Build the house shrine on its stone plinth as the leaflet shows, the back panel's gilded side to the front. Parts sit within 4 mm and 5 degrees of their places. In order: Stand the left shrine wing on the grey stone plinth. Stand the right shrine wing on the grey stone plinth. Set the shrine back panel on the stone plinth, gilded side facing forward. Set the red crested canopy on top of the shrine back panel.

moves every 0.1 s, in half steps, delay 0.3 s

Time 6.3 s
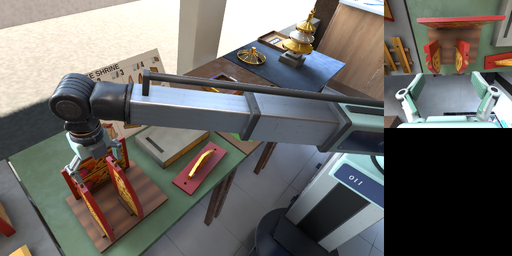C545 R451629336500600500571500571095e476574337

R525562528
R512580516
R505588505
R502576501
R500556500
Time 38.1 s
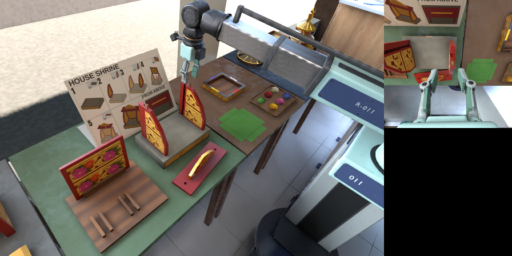C545 R508622438500600500566500575044e530569426

R407494418498452501500
R406494420498450501500
R407498418498452501500
R409500418498450501500
R411506417498452501500
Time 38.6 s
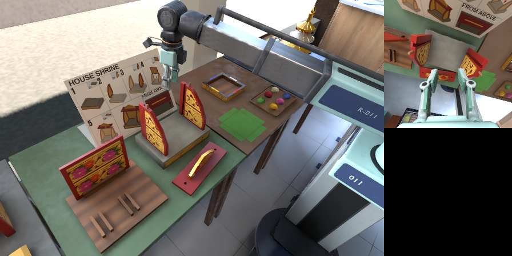C545 R490621423500600498538502592044e515567414

R414512416498450501500
R418518415498452501500
R420524413498452499500
R423530412498452499500
R425536411496450499500
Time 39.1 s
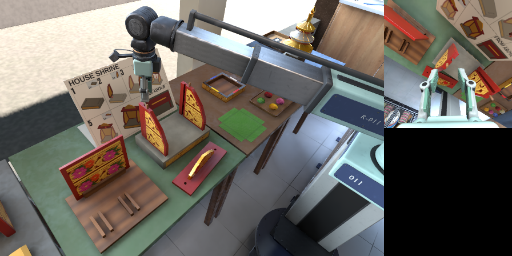C545 R471621405500600497503503600044e496567401

R425540411496450501500
R428542409496450501500
R428544409498452499500
R428542409498452499500
R431540412498454499500
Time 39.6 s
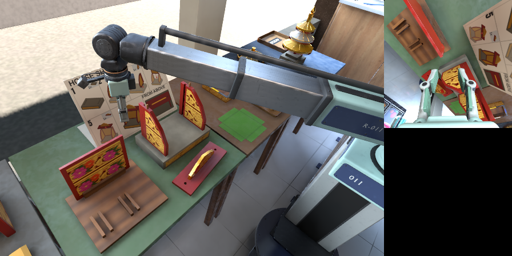C545 R455628386502600495467505594044e480573385

R434538417498456499500
R446532433498464499500
R460522451498472499500
R476514473
R489506487
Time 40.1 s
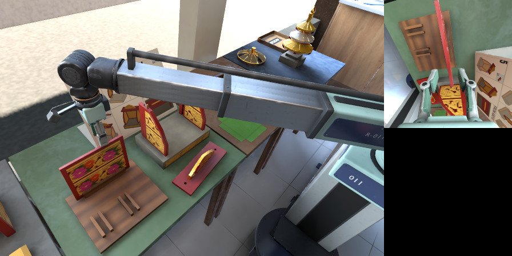C545 R440637368504600495437507578044e464581369

R497502495500498500500
R501500498
hold
hold
R500516500
R499534502
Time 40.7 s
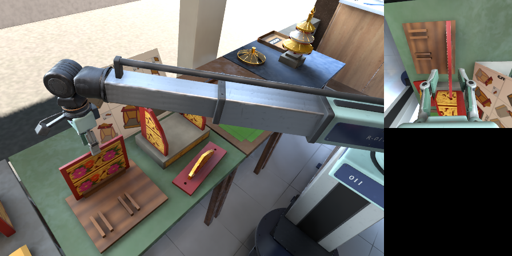C545 R436639363505600495430507571045e458583363

R499558502
R499572502
R499566502
R500552500
R500528500
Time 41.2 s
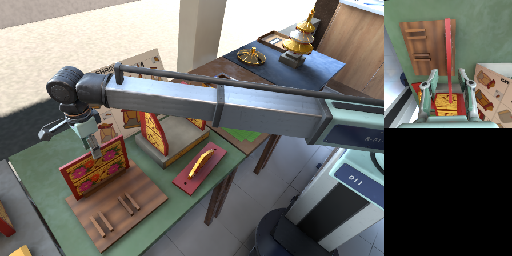C545 R436646363505600495430507571044e458588363

R500512500
hold
R500502500500500500460
R500500500500500500460
R500500500500500500460
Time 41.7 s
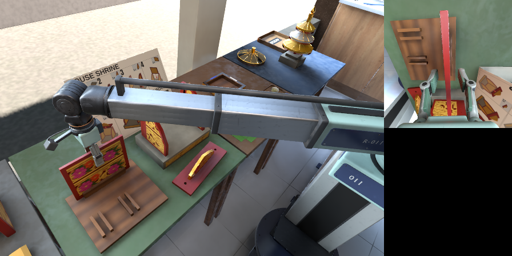C545 R436654363505600495430507571045e458596364

R500500500500500500473
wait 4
R500484500
R500462500
R502428501
R505402504
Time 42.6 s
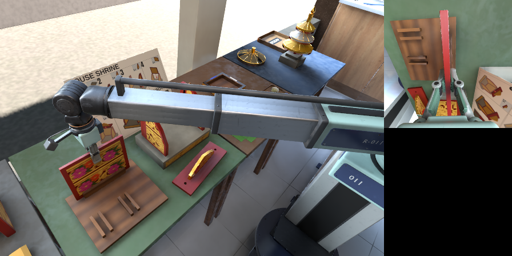C545 R436654363505600495430507571008e458596364

R515382514503500503500
R526376526507500506500
R536374535508500508500
R541376539509500511500
R543378541509498511500
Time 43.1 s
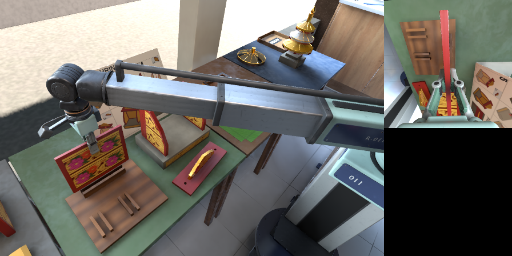C545 R437640364505600495430507571008e459584364

R544378542510498509500
R546378544510500509500
R547380546512500510500
R554388551511500511500
R560400554511500511500
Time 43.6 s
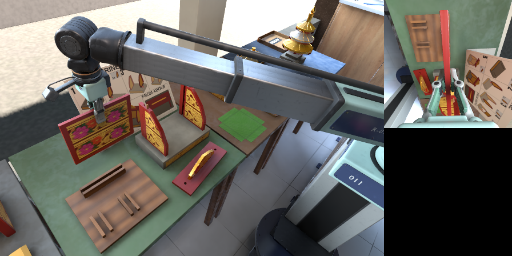C545 R445614372498600502429497571008e471561367

R563428557510500509500
R564454561510500509500
R572484568508500508500
R582502577510500509500
R592514586510500509500
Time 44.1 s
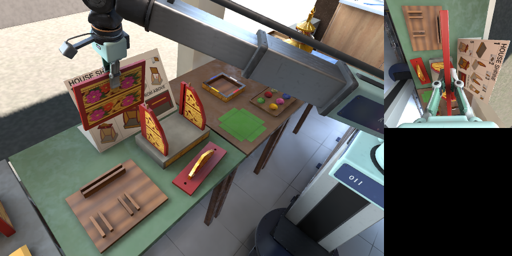C545 R456591382490599510430486570008e486541373

R596518589512500510500
R597520591512500510500
R597522591510500509500
R592522586510500509500
R586524580510500509500
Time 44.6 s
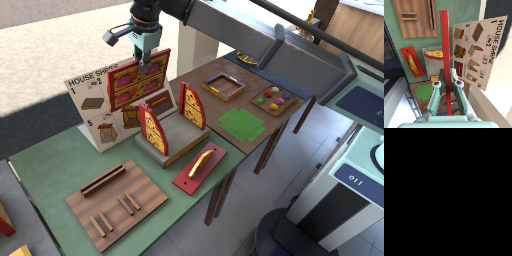C545 R473591399483597516431477569008e506543383

R568526563509500507500
R550532545
R527536524503500503500
R513534512
R503524503
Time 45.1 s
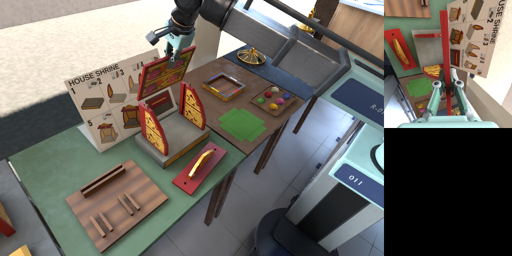C545 R492596416477594523433467567008e528549395

hold
hold
hold
hold
R502502501
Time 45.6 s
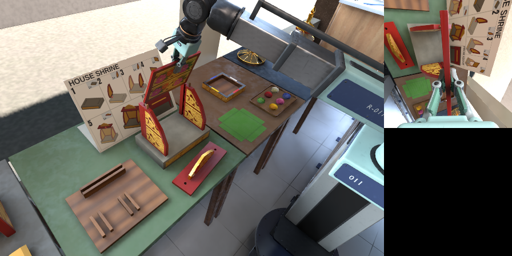C545 R496602420475594524434465566008e532555397

R502506501
R502510501
R502510499
hold
R503504497
R505502495
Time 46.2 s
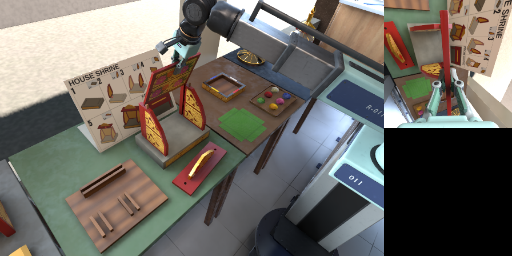C545 R496603420476594524434465566008e532556397

R505502495
R498498501495500495500
R489496509489500489500
R480494521483500481500
R474494526479500478500
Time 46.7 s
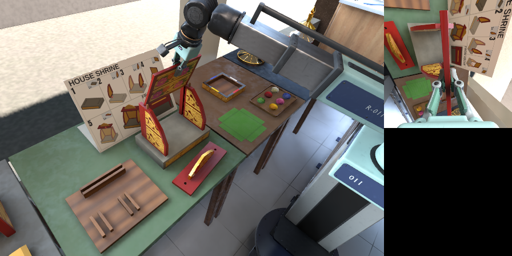C545 R497605419475594525434465566008e533557396

R471496529477500477500
R471498529477500479500
R474500528479500480500
R477502525482500483500
R485502517489500489500
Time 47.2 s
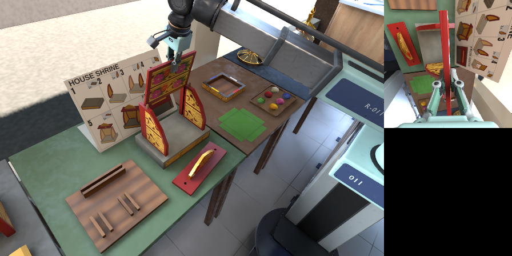C545 R492604424489599512430484570008e522554405

hold
hold
R501500498
hold
hold
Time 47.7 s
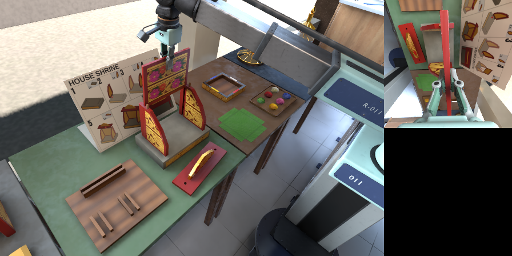C545 R488604427499600501429498570008e511553416

hold
R498516501499500498500
R497536503
R497566503497500497500
R499586502
R500600500
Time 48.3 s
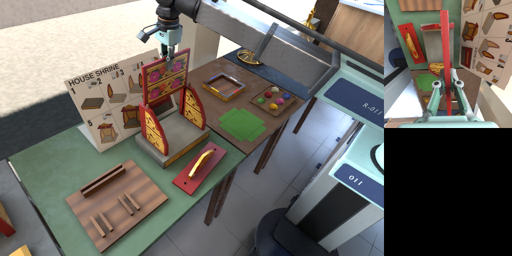C545 R488605427499600502429498570008e511553416

R500608500
R500610500
R500608500
R500596500
R500580500
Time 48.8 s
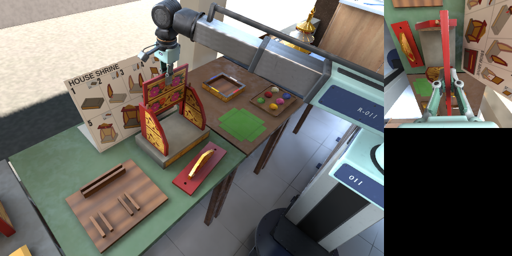C545 R488623428500600500429500570008e510569417

R500556500
R500534500
hold
hold
hold
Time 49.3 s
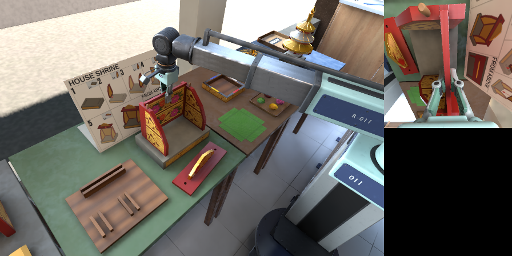C545 R488642428500600500429500570008e510586417

R500500500500500500537
hold
hold
hold
hold
hold
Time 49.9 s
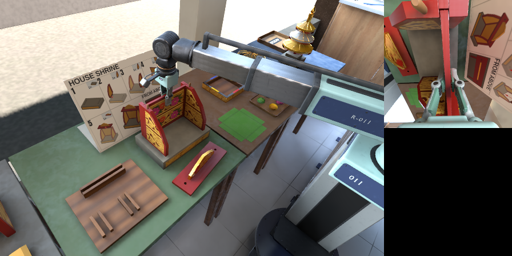C545 R488644428500600500429500571018e510588417

R500496500
R500482500
R500462500
R502434501
R502416499
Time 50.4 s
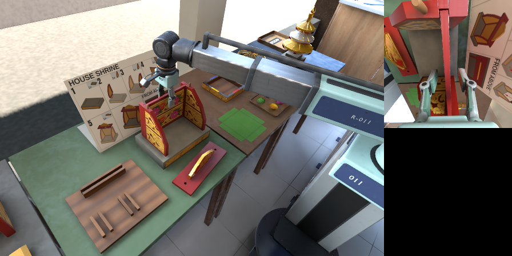C545 R488644428500600500429500571045e510588417

R506418493
R513438485502498499500
R526474468505498495500
R541506451508496492500
R556538433511494489500
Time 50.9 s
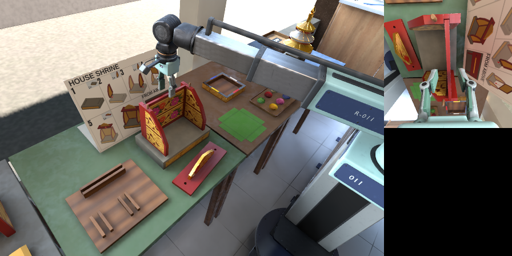C545 R488630427500600500429500570045e511577417

R566560421512492487500
R570576414514492487500
R568582411514492487500
R567584411514492487500
R566584413514492487500
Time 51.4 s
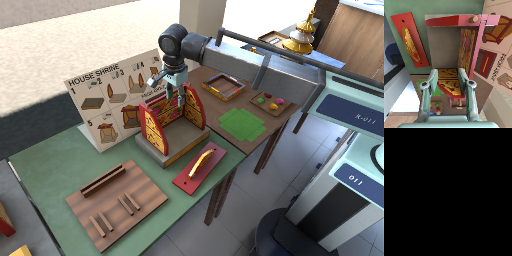C545 R498634415506600507426500568045e517578404

R565586414514492487500
R565586414516492488500
R561582417514492487500
R556574424513492489500
R543556443510494493500
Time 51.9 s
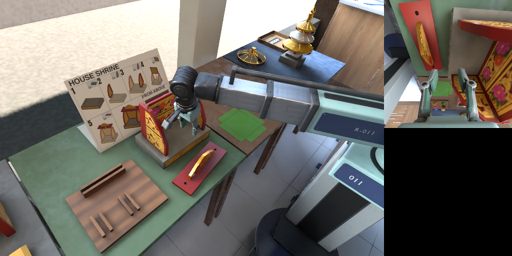C545 R511651398514598517423500564045e527594382

R530540461508496494500
R516520480503498497500
hold
hold
R500500500
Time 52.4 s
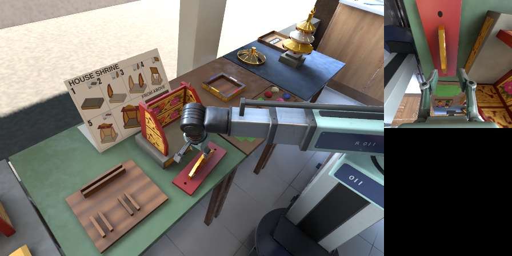C545 R522665384519594527420499560045e535608365

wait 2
R503518503
R509538507
R516566511
R519580514
R517574513
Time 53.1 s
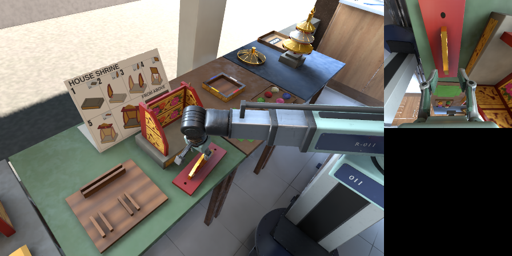C545 R523667383520594528419500559045e536609363

R514556510
R507532506
R503514503
hold
R500502500500500500460
